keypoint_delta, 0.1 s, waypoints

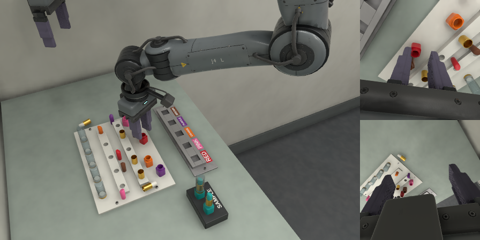R -340 404 781, 0 100 0, 11 0 99, 94. L -113 603 603, 1 100 0, -57 0 -82, 30. Base. Camera 668, -1 69 73, 100 1 0

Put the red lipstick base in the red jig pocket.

R500500500 L498500509501500500499500500 B500500500
